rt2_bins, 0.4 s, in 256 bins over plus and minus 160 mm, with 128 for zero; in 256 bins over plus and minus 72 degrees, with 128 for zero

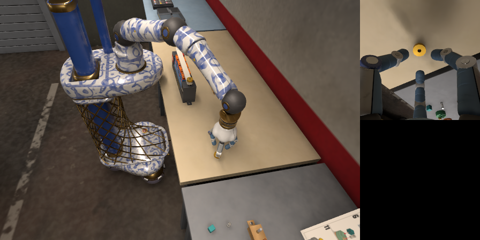R 383 -538 915, 1 0 -100, 50 -87 1, 43, tips 0 -30 146, 25 15 146, -25 15 147. Base. Camera 115 -961 1607, 15 64 -75, 98 -19 3

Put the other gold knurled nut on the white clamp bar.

0 127 128 105 128 128 128 177 128 128 128 128 128 128 128 128 128 128 128 128
